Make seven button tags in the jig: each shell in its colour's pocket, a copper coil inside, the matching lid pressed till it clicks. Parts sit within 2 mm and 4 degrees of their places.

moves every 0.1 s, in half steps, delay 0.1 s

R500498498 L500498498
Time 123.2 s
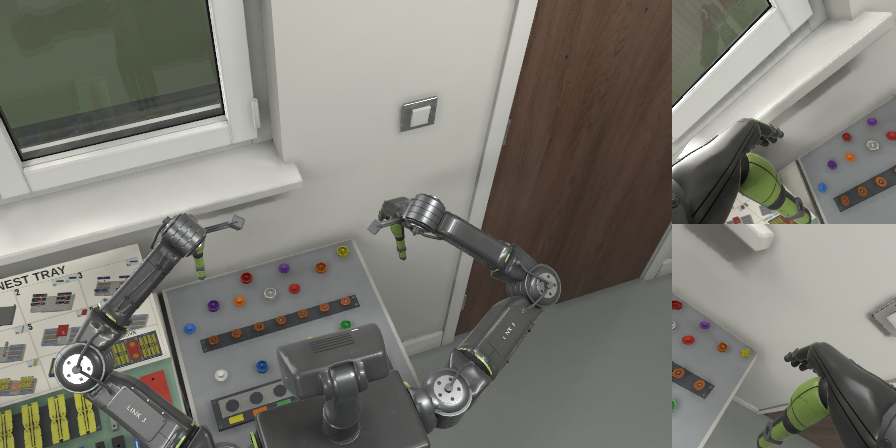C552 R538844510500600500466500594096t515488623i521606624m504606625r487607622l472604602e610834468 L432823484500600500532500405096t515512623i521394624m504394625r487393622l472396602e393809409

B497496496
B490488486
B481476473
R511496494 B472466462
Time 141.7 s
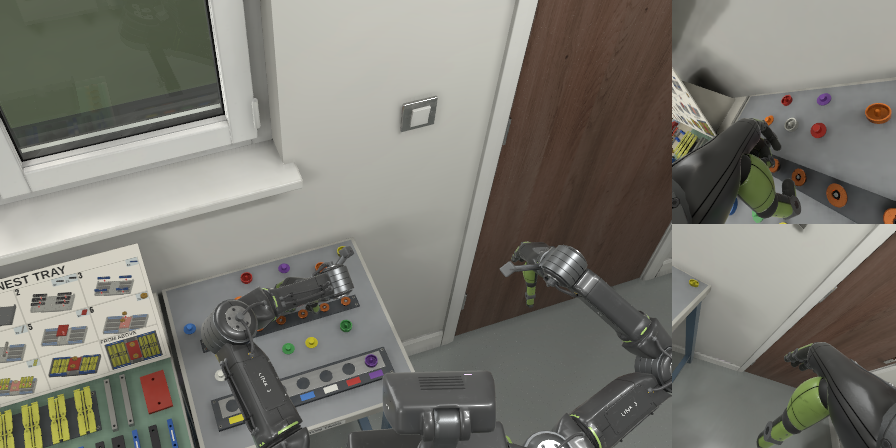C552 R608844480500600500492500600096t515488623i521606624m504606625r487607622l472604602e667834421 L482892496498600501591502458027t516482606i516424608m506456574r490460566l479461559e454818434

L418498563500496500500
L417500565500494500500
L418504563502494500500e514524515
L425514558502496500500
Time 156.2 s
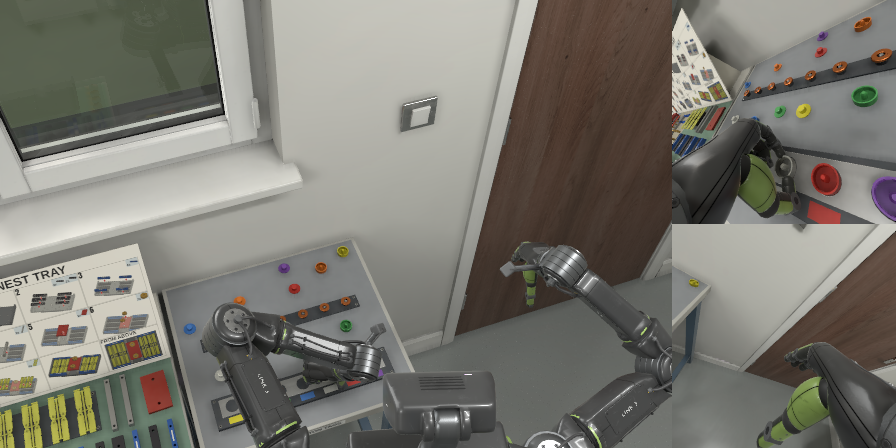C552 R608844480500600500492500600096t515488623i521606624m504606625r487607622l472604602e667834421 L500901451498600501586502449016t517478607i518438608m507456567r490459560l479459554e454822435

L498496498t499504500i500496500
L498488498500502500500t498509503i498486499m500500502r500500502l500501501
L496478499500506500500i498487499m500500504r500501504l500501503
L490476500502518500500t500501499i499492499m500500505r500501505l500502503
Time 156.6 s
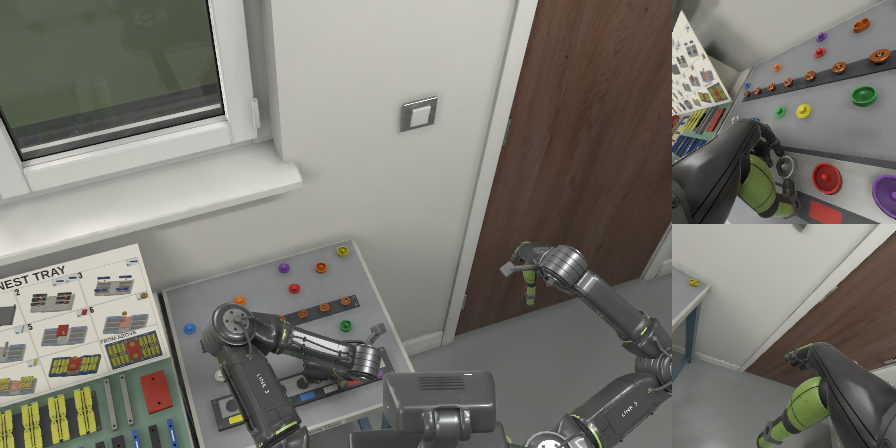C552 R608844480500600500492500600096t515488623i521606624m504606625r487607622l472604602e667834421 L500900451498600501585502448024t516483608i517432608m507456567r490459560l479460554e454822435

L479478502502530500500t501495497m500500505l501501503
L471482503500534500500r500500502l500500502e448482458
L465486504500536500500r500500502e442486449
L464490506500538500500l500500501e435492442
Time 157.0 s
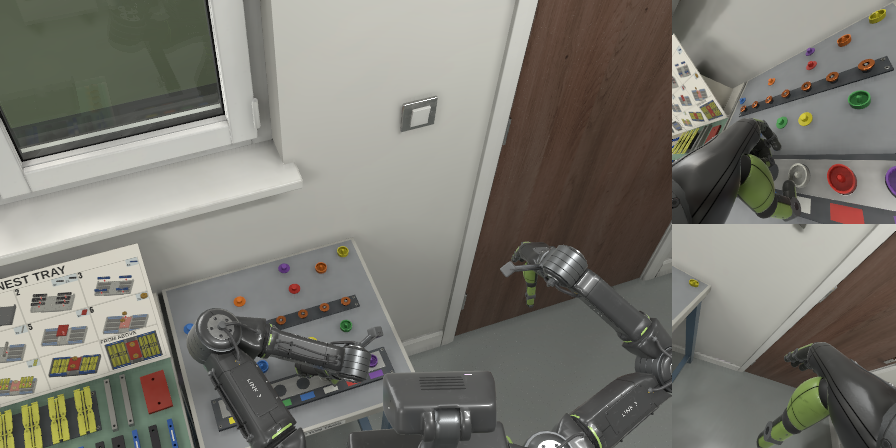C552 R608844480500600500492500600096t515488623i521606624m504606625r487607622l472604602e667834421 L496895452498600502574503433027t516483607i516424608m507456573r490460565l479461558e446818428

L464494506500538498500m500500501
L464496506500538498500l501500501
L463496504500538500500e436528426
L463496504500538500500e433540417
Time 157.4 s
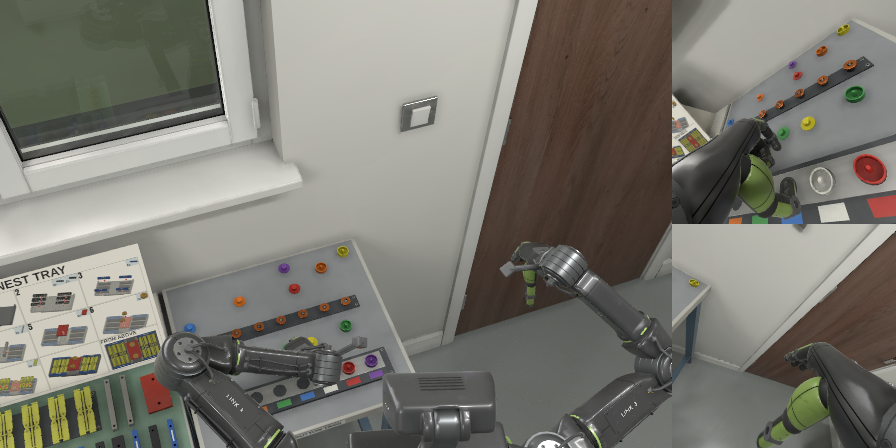C552 R608844480500600500492500600096t515488623i521606624m504606625r487607622l472604602e667834421 L488894454499600502552502414026t516481606i516424608m507456574r490460566l478461559e432819414

L464498506500538500500e442548417
L462498506502538500500e452550414
L462500506502538500500
L464500506500538500500
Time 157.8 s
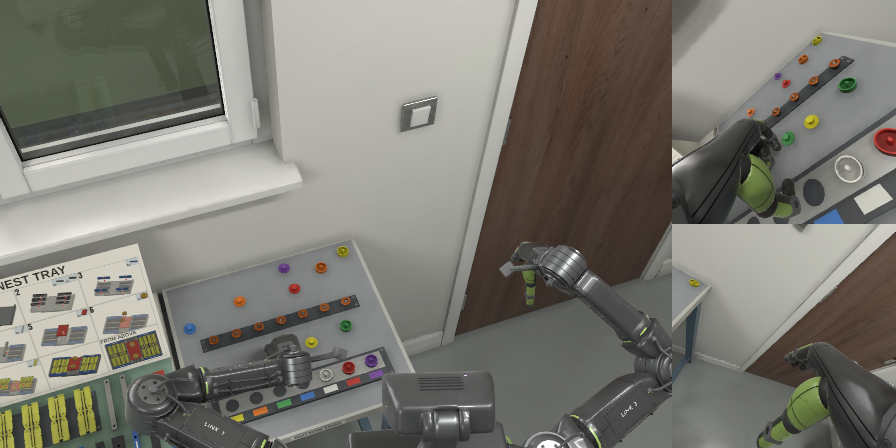C552 R608844480500600500492500600096t515488623i521606624m504606625r487607622l472604602e667833421 L479894455499600503522503402026t516481606i516424608m507456574r490460566l479461560e418830392

L464500506500538500500
L464500506500538498500
L464504506500538498500
L464506506502538500500
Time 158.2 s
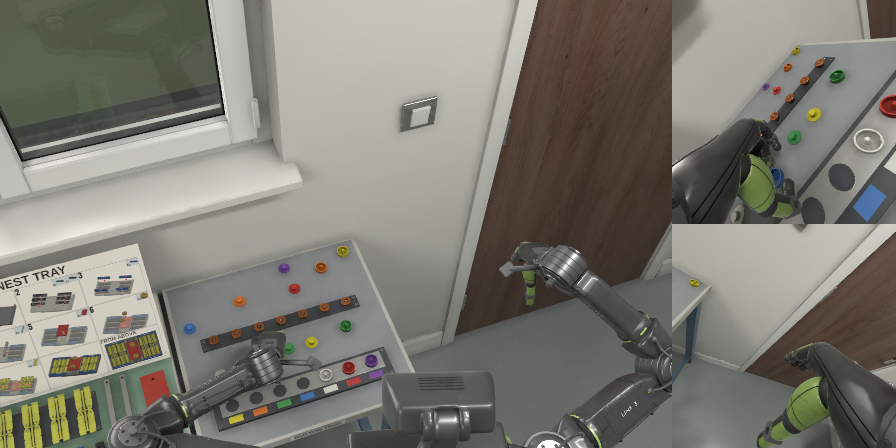C552 R608844480500600500492500600096t515488623i521606624m504606625r487607622l472604602e667834421 L472894457500600502493502400026t516481606i516424608m507456574r490460566l479461560e414836377

L467508504500538500500
L471512503500536500500
L477516504500534500500
L486516501500526500500
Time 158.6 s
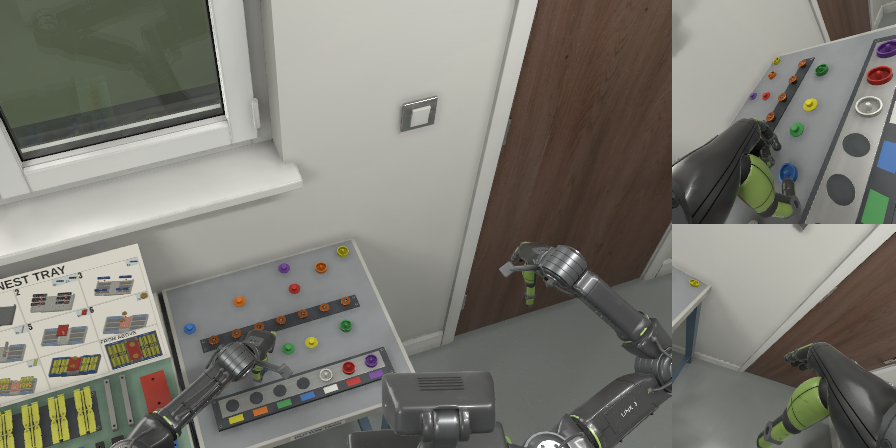C552 R608844480500600500492500600096t515488623i521606624m504606625r487607622l472604602e667834421 L465896458501600502469503405026t516481606i516424608m507456574r490460566l479461560e413839372

L494512501502516500500
hold
hold
hold
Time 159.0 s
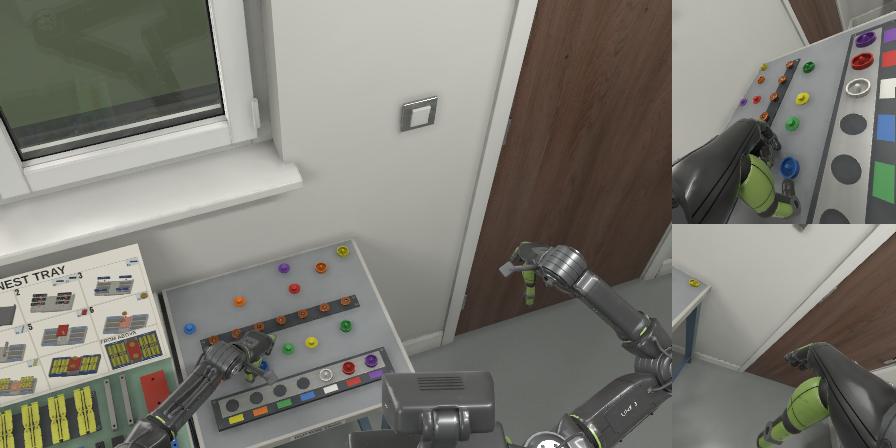C552 R608844480500600500492500600096t515488623i521606624m504606625r487607622l472604602e667833421 L463899458501600503457503410026t516481606i516424608m507456574r490460566l479461560e413840371

hold
hold
L502498500
hold
L502498498
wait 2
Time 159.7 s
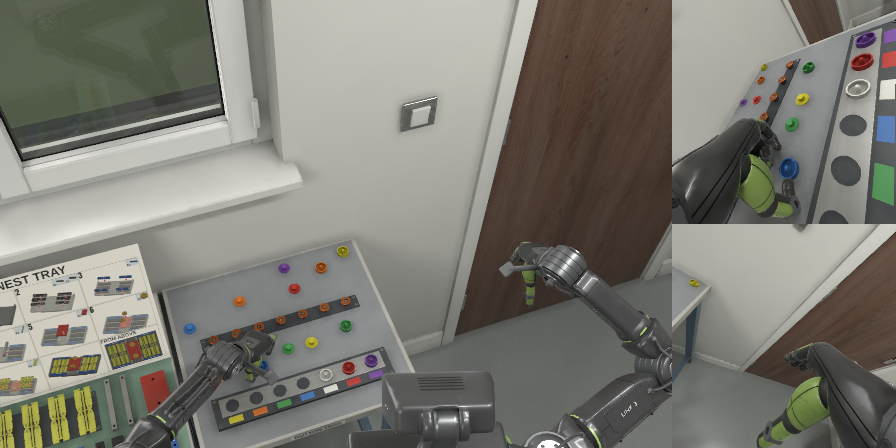C552 R608844480500600500492500600096t515488623i521606624m504606625r487607622l472604602e667833421 L464899458501600503457503410026t516481606i516424608m507456574r490460566l479461560e413839371

L500512500t501495500i500505500
L498524500
L498520500i501505500
L498508500i500505500
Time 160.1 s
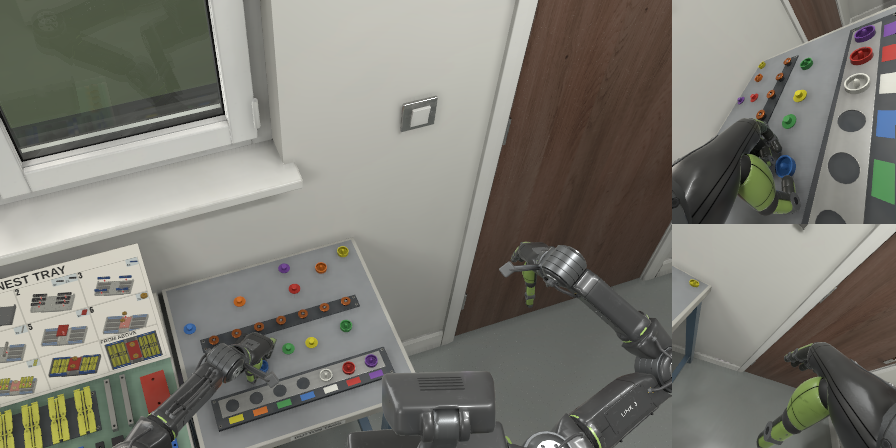C552 R608844480500600500492500600096t515488623i521606624m504606625r487607622l472604602e667833421 L463903459501600503457503410020t517477606i517429608m507456574r490460566l479461560e413840372

Li501505500
Lt500498500i500505500
Lt500497500i500505500
Lt500500499i500501500
Lt500498499i500502499m500500498r500499498l500500498
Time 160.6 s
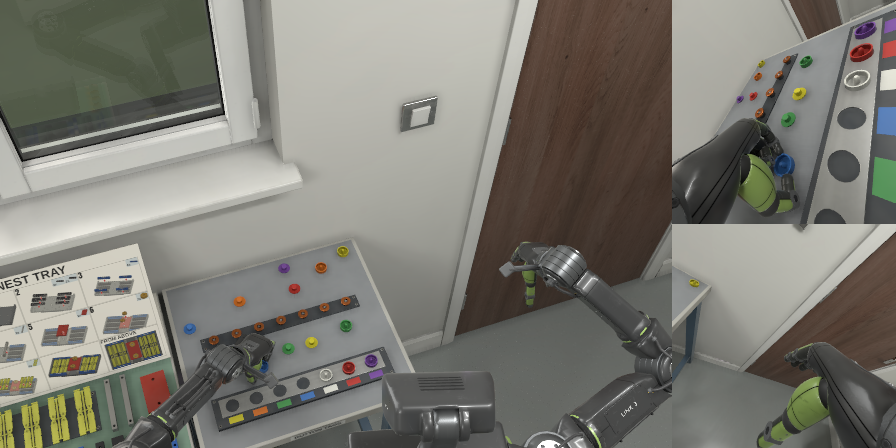C552 R608844480500600500492500600096t515488623i521606624m504606625r487607622l472604602e667833421 L463903459501600503457503410016t517476607i517434608m507456574r490460566l479461560e413840372

Lm500500497r500500497
L500486498500504500500t500497499i500504498m500500497l501500497
L505470497500508500500i501504498m500500497r500500497
L522458490500514500500m500500497r500500497l501500498
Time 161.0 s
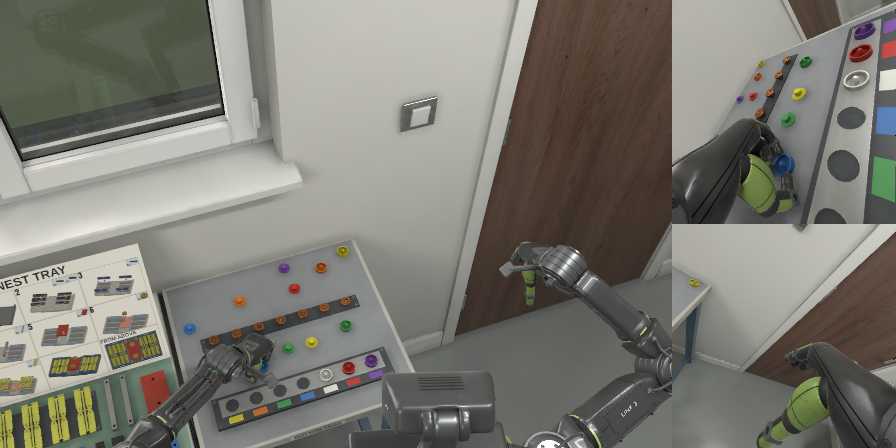C552 R608844480500600500492500600096t515488623i521606624m504606625r487607622l472604602e667834421 L463902458501600503456503410015t517475606i517434608m507456572r490460564l479461557e413840372

L542456481498524500500m500500497r500500497l500500498
L564470471498532502500
L582486462500536500500m500500497r500499498l500499499
L584500460500534500500
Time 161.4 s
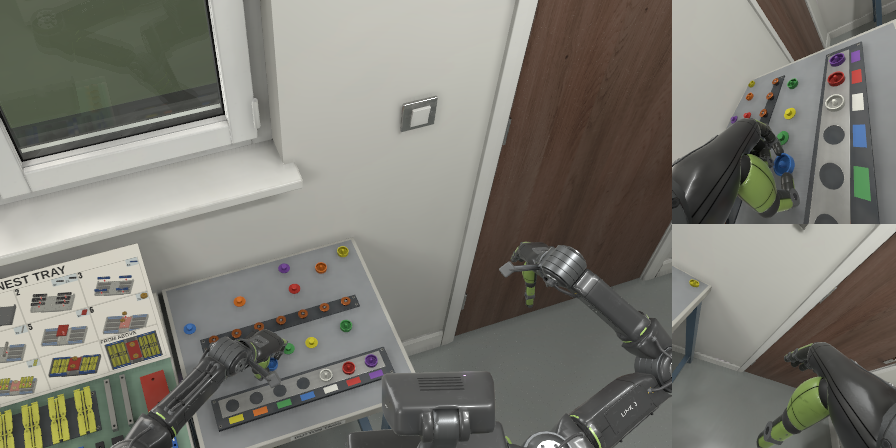C552 R608844480500600500492500600096t515488623i521606624m504606625r487607622l472604602e667833421 L472894455501600502442502419014t517474606i518434608m507456568r490460561l479461555e413838373

L575510465500532500500
L549518476500524500500
L524522488500516498500
L509514495
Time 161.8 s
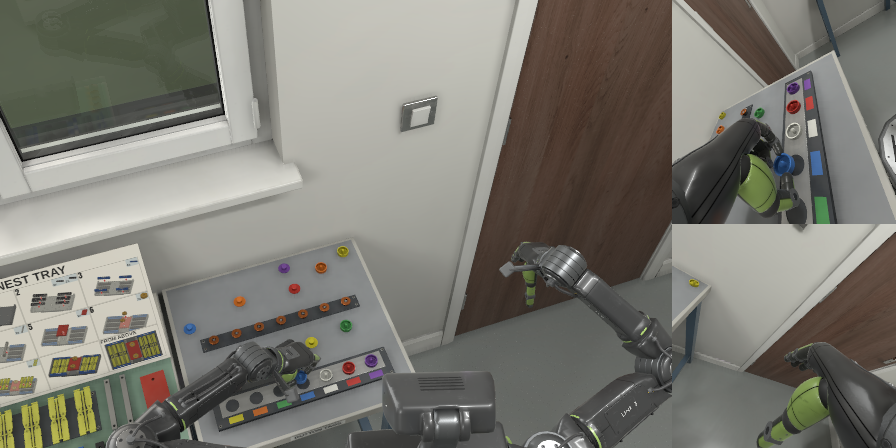C552 R608844480500600500492500600096t515488623i521606624m504606625r487607622l472604602e667833421 L487896448501600502425502434014t517474606i518434608m507456566r490459560l479460554e414836379

hold
hold
L498504498
L498508498
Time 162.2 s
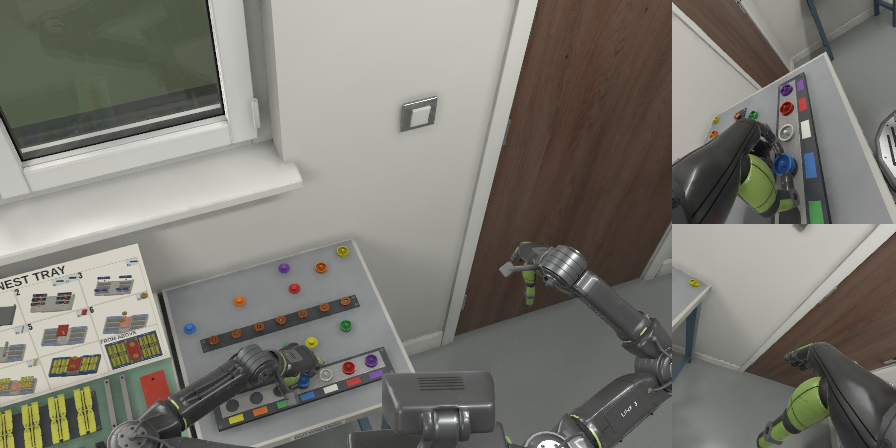C552 R608844480500600500492500600096t515488623i521606624m504606625r487607622l472604602e667833421 L488899447502600502423503437014t517474606i518434608m507456566r490459560l479460554e414837380

L498508498
L498506498
hold
hold
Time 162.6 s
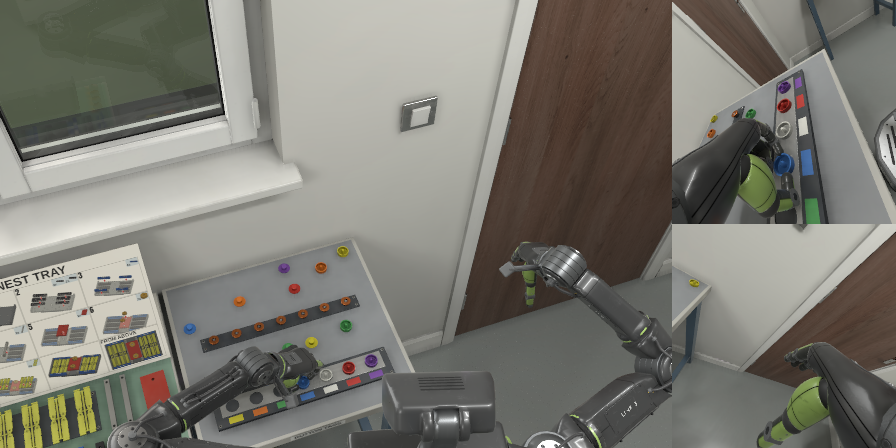C552 R608844480500600500492500600096t515488623i521606624m504606625r487607622l472604602e667833421 L488901447502600502423503437014t517474606i518434608m507456566r490459560l479460554e414837380

hold
Lt500499500i500502500
L500498500500502500500t501500500i500501500
Lt500502500i500498500
L500496500t499505501i500496499
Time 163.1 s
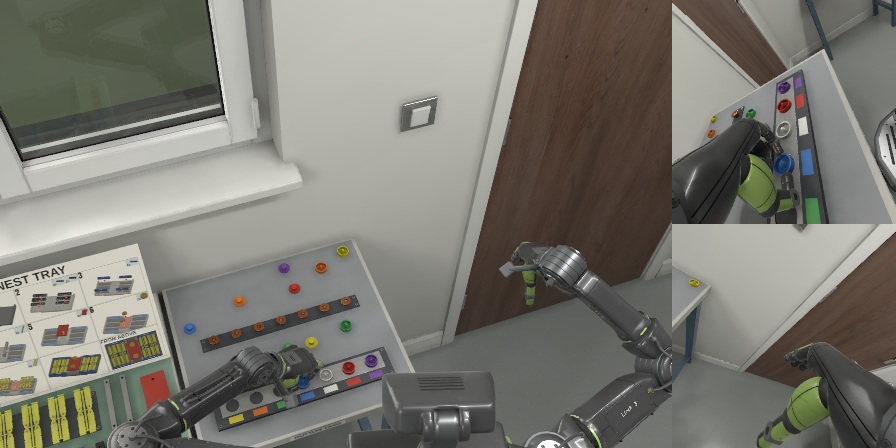C552 R608844480500600500492500600096t515488623i521606624m504606625r487607622l472604602e667833421 L488900447502600502422503437015t518475606i517433608m507456566r490459560l479460554e414837380

L502484500t498508501i499491499m500500502r500500502l500500501
L507472507500496500500t499506500m500500505r500500503l500501502
L521470530500490500500t500503499i499495500m500500506r500500503l500501504
L539474556500484500500m500500505r500500503
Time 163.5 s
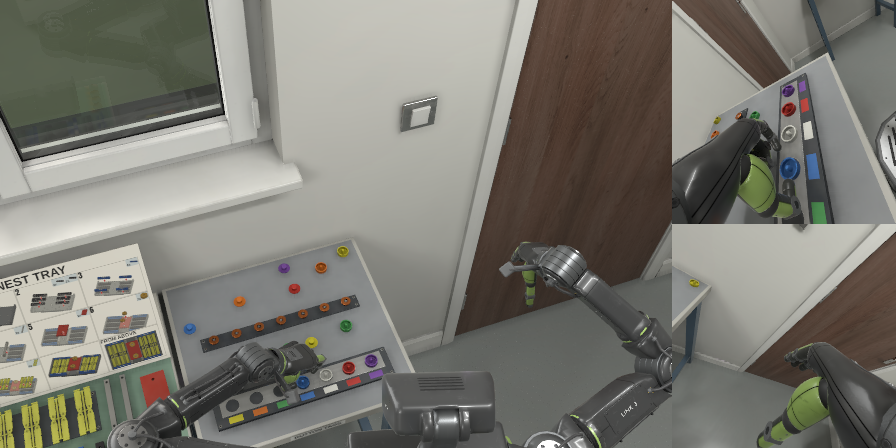C552 R608844480500600500492500600096t515488623i521606624m504606625r487607622l472604602e667833421 L490896450502600502424503435027t516482607i516424607m507457570r490459562l478461556e415835384

L551484578500480502500m500500503
L557492591500478502500m500500502r500500502l500500502
L560496594500478500500r500500502
L561500592502478498500
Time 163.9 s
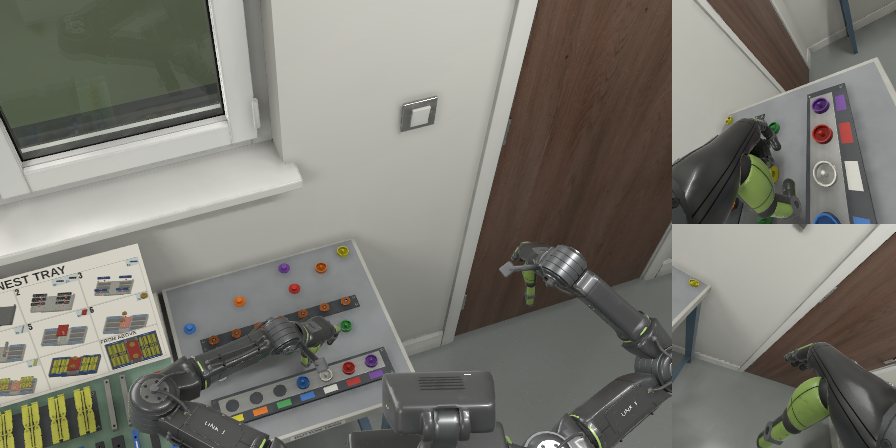C552 R608844480500600500492500600096t515488623i521606624m504606625r487607622l472604602e667833421 L500894466501600501434501425027t517482606i516424607m507457574r490459565l478461559e421830401

L556508587502478500500
L549516578502478500500
L534524551502484500500
L514526525502490500500
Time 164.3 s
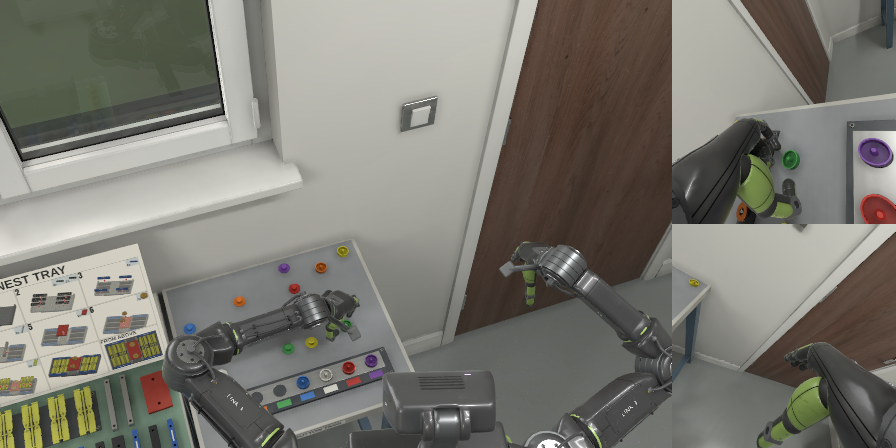C552 R608844480500600500492500600096t515488623i521606624m504606625r487607622l472604602e667833421 L512897484501600501446502416027t517482606i516424607m507457574r490459566l478461560e434829421

L501516506
L498504500e504498503
hold
hold
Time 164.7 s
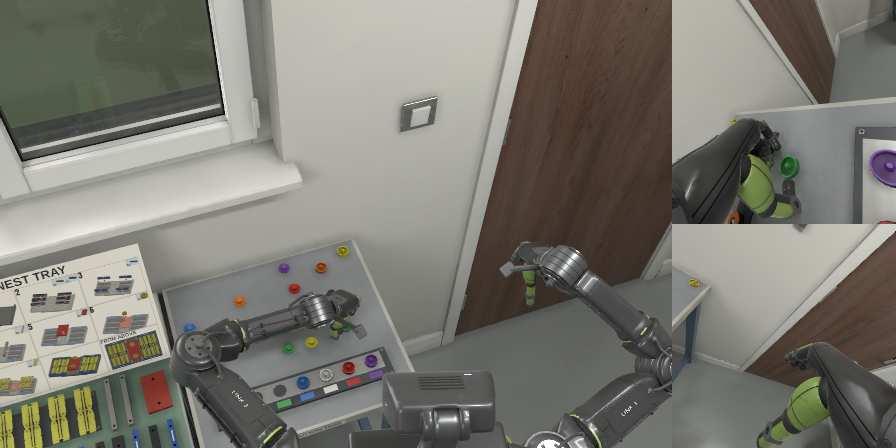C552 R608844480500600500492500600096t515488623i521606624m504606625r487607622l472604602e667834421 L513900486501600502449502414027t517482606i516424607m507457574r490459566l478461560e438831424

hold
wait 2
L496498497
hold
hold
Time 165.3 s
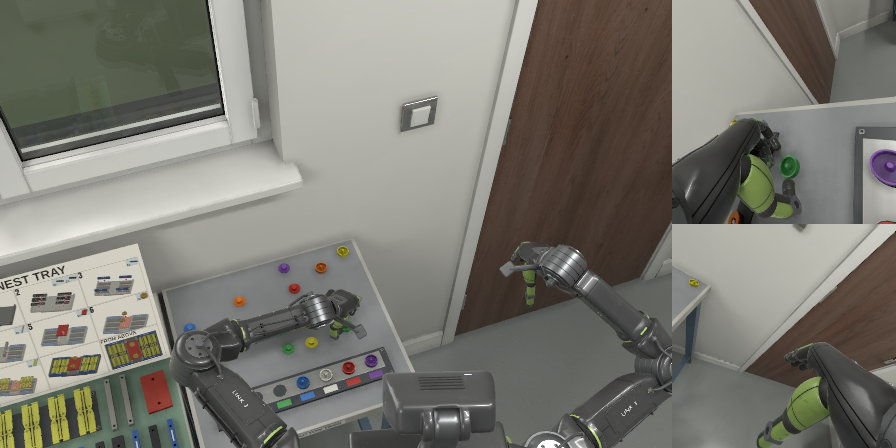C552 R608844480500600500492500600096t515488623i521606624m504606625r487607622l472604602e667834421 L513900486501600502449502414027t517482606i516424607m507457574r490459566l478461560e437830424

hold
L500510500t500496500i500505500
L502520500
L502518498t500496500
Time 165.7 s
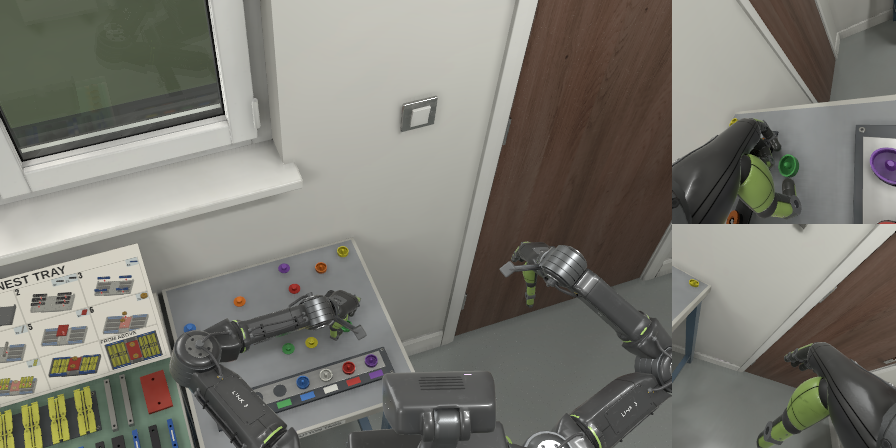C552 R608844480500600500492500600096t515488623i521606624m504606625r487607622l472604602e667834421 L513901486501600502449502414024t516480606i516427607m507457574r490459566l478461560e437831424

L500508498i500505500
Lt500498500
Lt500502500i501505500
Lt500504500i501505500
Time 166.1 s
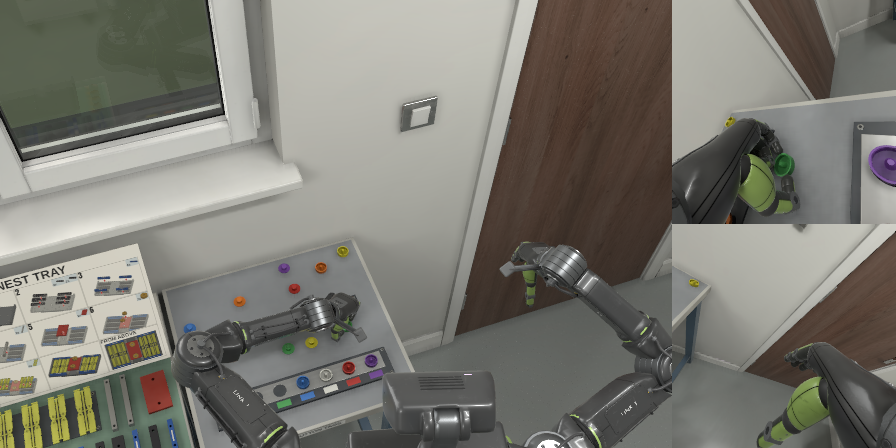C552 R608844480500600500492500600096t515488623i521606624m504606625r487607622l472604602e667834421 L513903486501600502449502414018t516477606i517432607m507457574r490459566l478461560e438833425

hold
Li500505500
L498496498i500505500
L498486498
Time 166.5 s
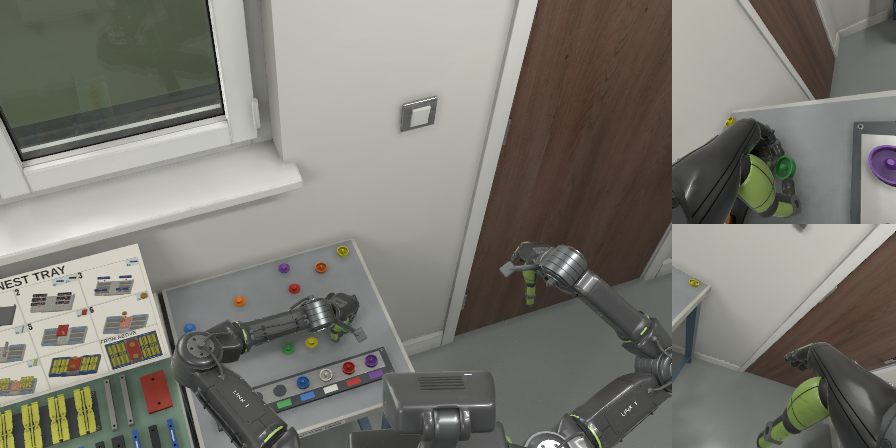C552 R608844480500600500492500600096t515488623i521606624m504606625r487607622l472604602e667834421 L513903486501600502449502414019t517481606i518438608m507457574r490459566l478461560e438833425

L499472496500502500500t500499500i500500499
L488460486500506500500t500496500i500501499m500500499r500500499l501500499
L475454471500510498500i500502499m500500497r500500497l501500497
L456462450500512498500t500497499
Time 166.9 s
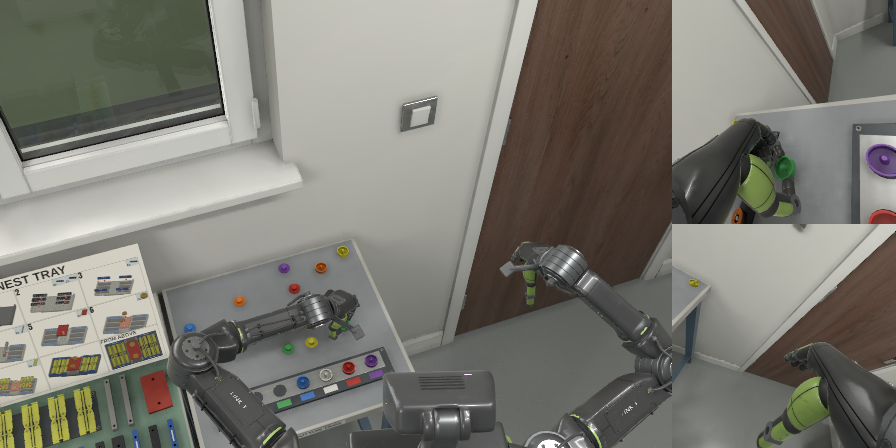C552 R608844480500600500492500600096t515488623i521606624m504606625r487607622l472604602e667834421 L511896483501600502445502416017t517479607i518438608m507456573r490459565l479461559e434829420

L441474433500514500500t500498499i501504499m500500497r500500497e444490425
L434488425500516500500m500500497r500500497l500500498
L434496423500516500500m500500497l500500498
L434498423498516500500m500500497r500499498l500499498
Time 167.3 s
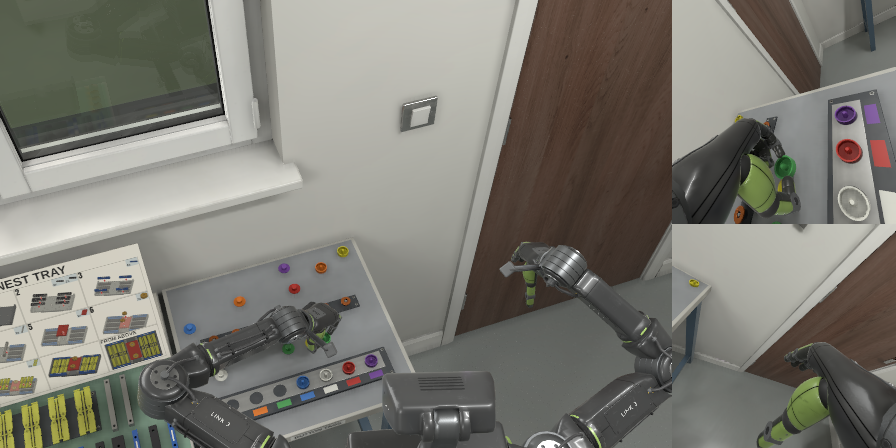C552 R608844480500600500492500600096t515488623i521606624m504606625r487607622l472604602e667834421 L497893468502600503436503423016t517479607i518438608m507456569r490460561l479461556e422830402

L432500423498516500500
L432502423498516500500
L434504423498516500500r499499499l500499499
L440510428500516500500
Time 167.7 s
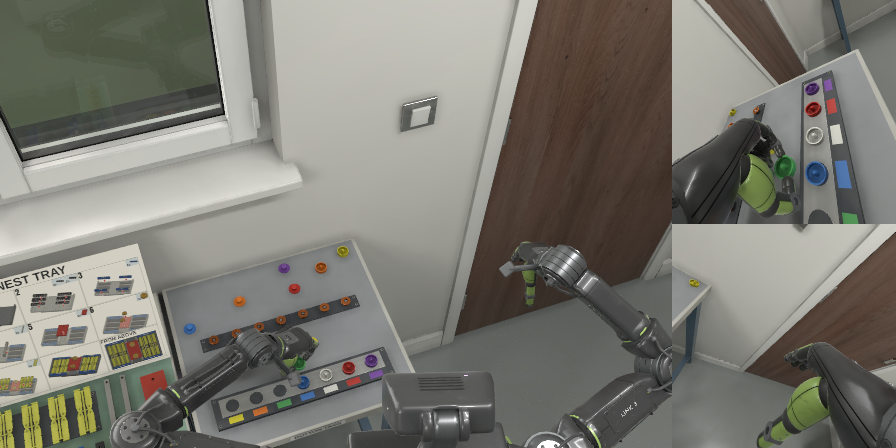C552 R608844480500600500492500600096t515488623i521606624m504606625r487607622l472604602e667834421 L483893452502600502428503431016t517479607i518438608m507456567r490459560l479460554e414837378

L448518440500514502500
L467522460498510502500
L485522481498506500500
L495514495
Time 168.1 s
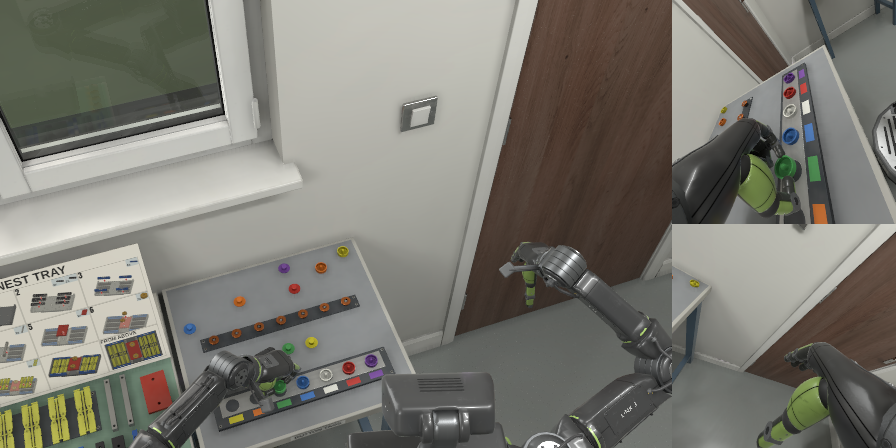C552 R608844480500600500492500600096t515488623i521606624m504606625r487607622l472604602e667834421 L475897443502600502423503436016t517479607i518438608m507456567r490458559l478459554e413842366

hold
hold
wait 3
L502498500
hold
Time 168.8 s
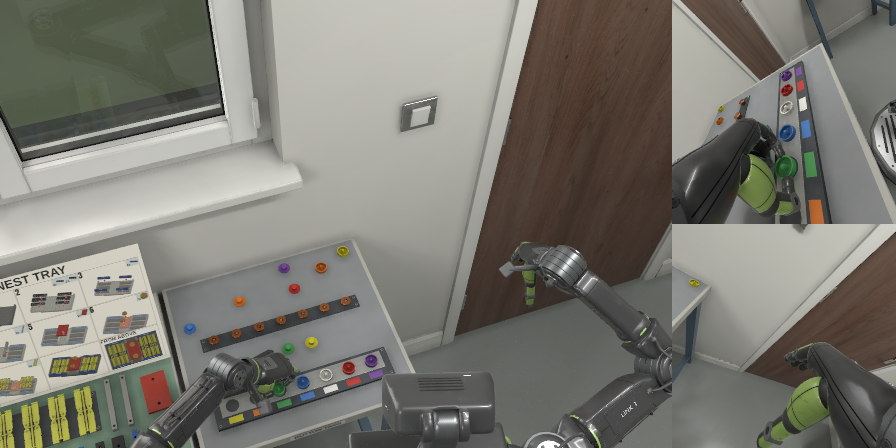C552 R608844480500600500492500600096t515488623i521606624m504606625r487607622l472604602e667834421 L475898443502600502423503437016t517479607i518438608m507456567r490458559l478459554e413842365

hold
hold
L502504502
L503510505
L503510505
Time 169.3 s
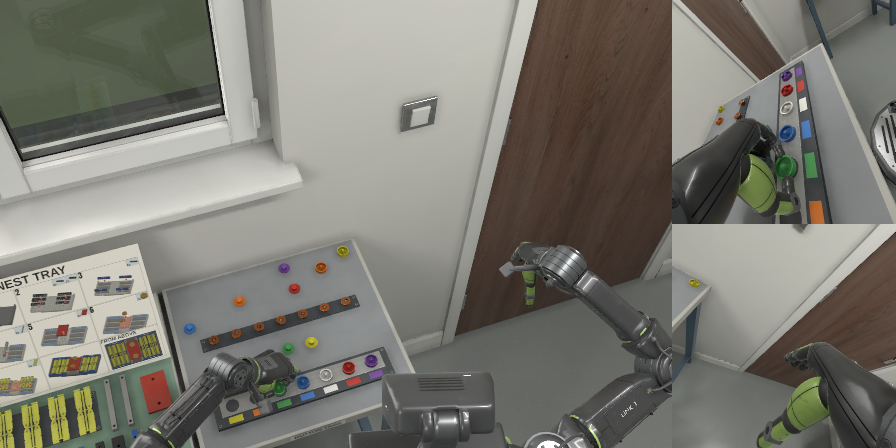C552 R608844480500600500492500600096t515488623i521606624m504606625r487607622l472604602e667834421 L475899443502600502423503437016t517479607i518438608m507456567r490458559l478459554e413842366

L502506500
L500504498
hold
L500498500
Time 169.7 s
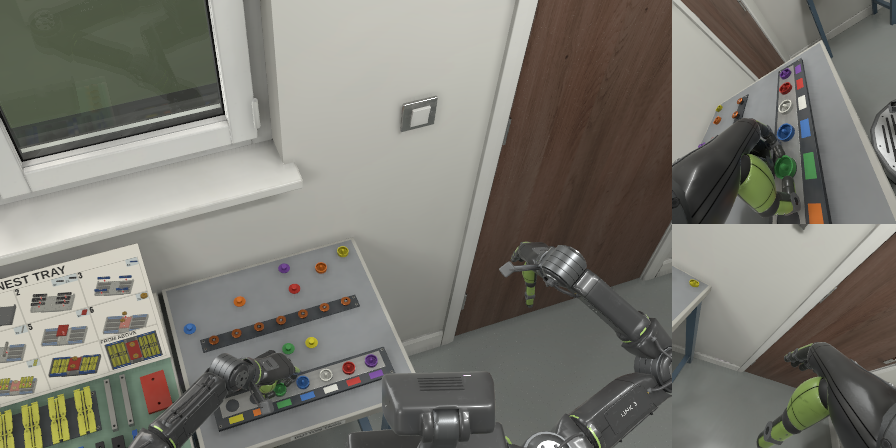C552 R608844480500600500492500600096t515488623i521606624m504606625r487607622l472604602e667834421 L475901443502600502423503437016t517479607i518438608m507456567r490458559l478459554e413842367

hold
Li500503499
Lt500499500i500501500
L500498500500502500500t500501500i500499500
Lt499504500i500497500
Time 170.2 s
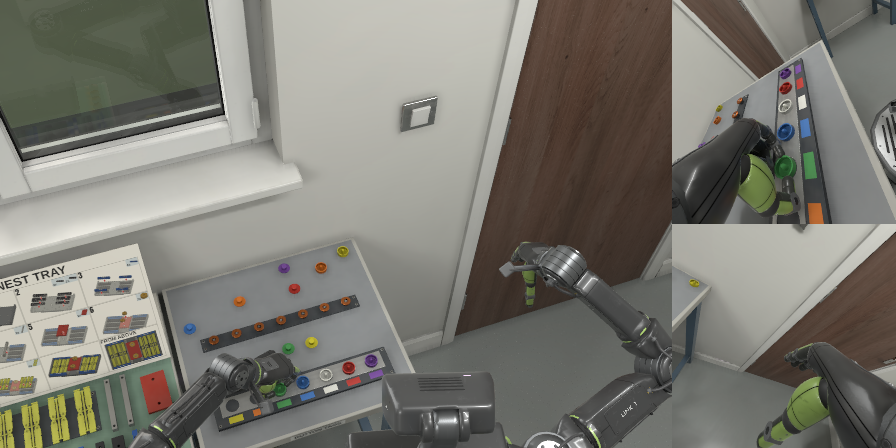C552 R608844480500600500492500600096t515488623i521606624m504606625r487607622l472604602e667834421 L475900443502600502422503437017t517479607i518437609m507456567r490458559l478459554e413842367

L502496500t498505500i500495499
L502486500t498509504i498486499m500500503r500501503l500500502
L503472505500498500500t500503500i498489499m500500505r500501505
L509464530500494500500t501498499m500500506l501502503
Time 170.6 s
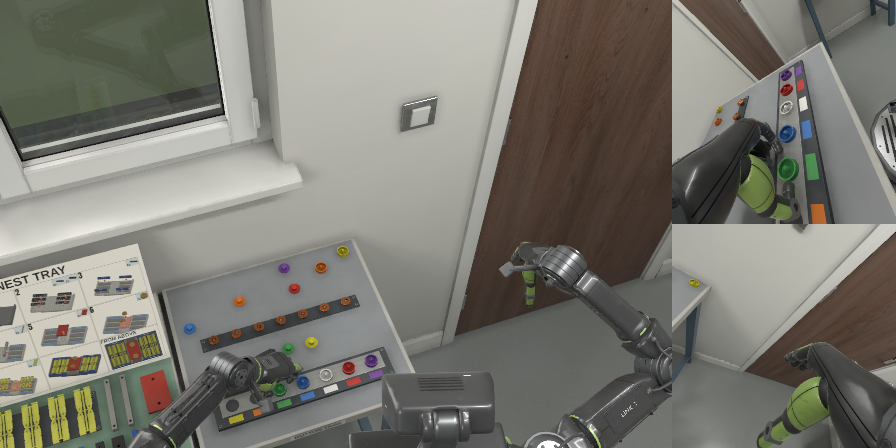C552 R608844480500600500492500600096t515488623i521606624m504606625r487607622l472604602e667834421 L475898444502600502423503437030t515486609i517426608m507457570r490459562l478459555e413842367

L516466558500492500500i500499500r500501503l501502503
L522476583500490502500r500500502l501501503e511462589
L525488598500488502500m500500501r500500502e518458603
L526494604500488500500e527462602
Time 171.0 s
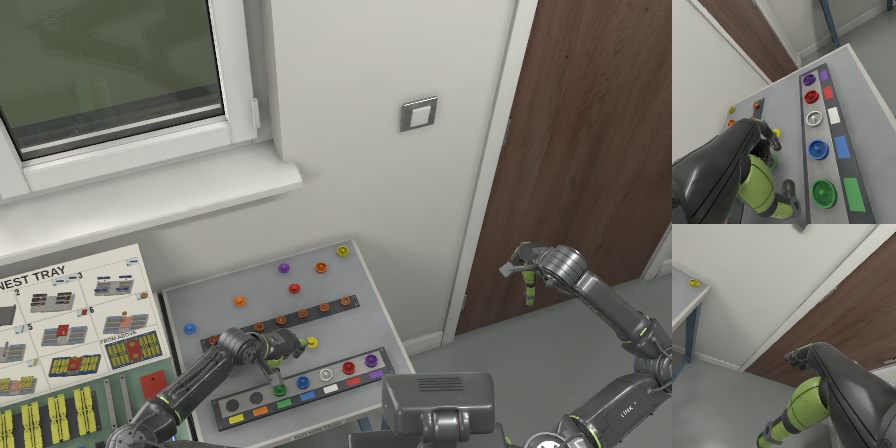C552 R608844480500600500492500600096t515488623i521606624m504606625r487607622l472604602e667834421 L479893458501600501426502432027t516482607i516424608m507456573r490460565l479461558e414837379

L527498602500488498500l500500501
L527498602502488500500
L527498600502488500500
L527498600502488500500e550486584
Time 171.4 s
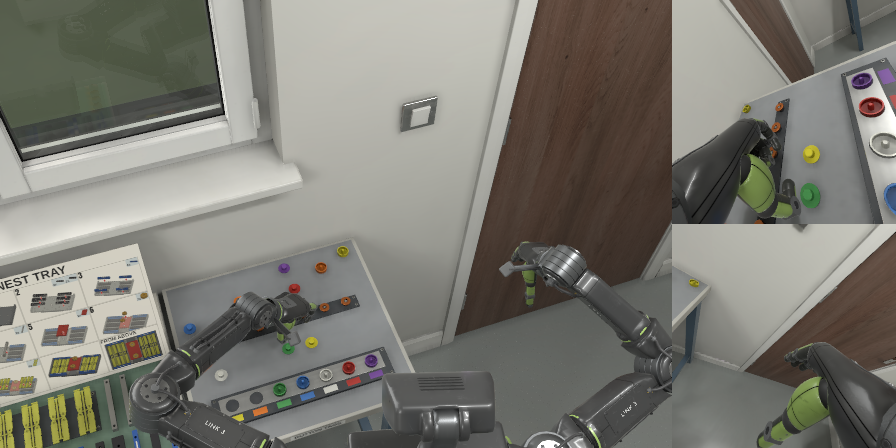C552 R608844480500600500492500600096t515488623i521606624m504606625r487607622l472604602e667834421 L486892483502600501433502425027t516482607i517424608m507457574r490459566l478461559e424830406

L527500602502488500500e555492581
L527498602502488500500e559500578
L525500602502488500500e564508574
L525502602502488500500e571514571
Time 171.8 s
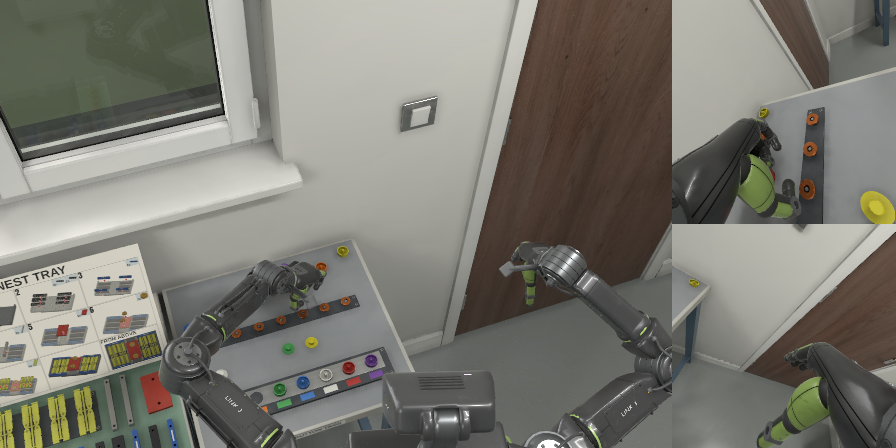C552 R608844480500600500492500600096t515488623i521606624m504606625r487607622l472604602e667834421 L492892506501600501440502420027t516482607i517424608m507457574r490459566l478461559e437829423

L525504600502488500500e576520566
L524514594502490500500e581526561
L520524581502490500500
L511530551502492500500
